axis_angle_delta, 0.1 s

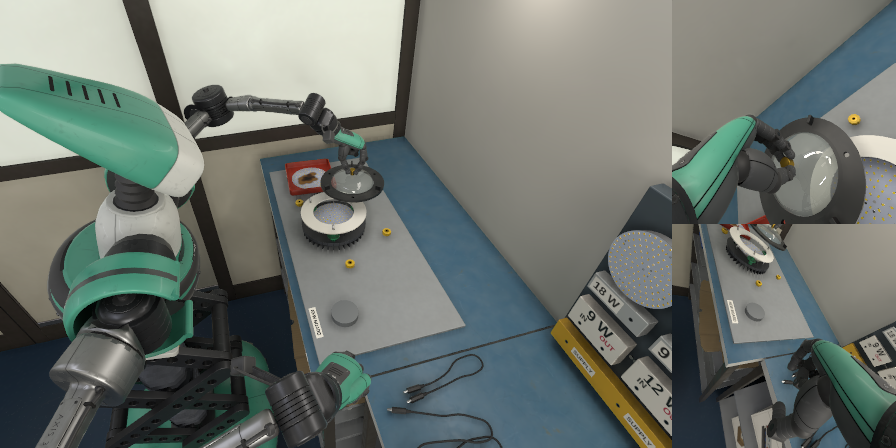R 363 -380 955, 1 0 -100, 71 70 1, 30, tips 16 16 107, 16 78 107, 6 43 74, -10 40 66, -21 39 60. L 589 239 967, 1 2 -100, -100 3 -1, 7, tips 15 -36 125, 24 -56 125, 6 -61 126, -10 -43 56, -22 -41 51. Base. Camera 296 -664 1605, 19 72 -67, 96 -27 -1

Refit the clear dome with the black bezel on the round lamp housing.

right position: 0.0 0.0 0.0; gripper: 3.0; thumb: 0.0 -0.1 0.1; index: 0.0 0.1 0.0; middle: 0.0 0.0 0.0; little: 0.0 0.0 0.0
left position: -2.4 -2.0 0.2; rotation: -0.19 0.91 -0.37 0.2; gripper: 0.0; thumb: 0.1 -1.9 -0.7; index: -0.2 0.8 -0.3; middle: -0.1 1.2 -0.5; ring: 0.0 0.0 0.0; little: 0.0 0.0 0.0
base: 0.0 0.0 0.0
